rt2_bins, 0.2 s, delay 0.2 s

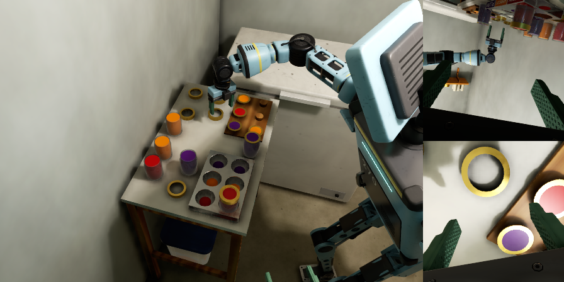R 487 -569 84, -1 -1 -100, -92 -39 1, 86. L 439 206 197, 2 -98 -20, 100 2 0, 100. Base. Camera 686 484 1054, -10 -66 -74, -99 14 1

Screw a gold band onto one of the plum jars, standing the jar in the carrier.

0 131 122 120 128 128 134 56 128 128 128 128 128 128 24 128 128 128
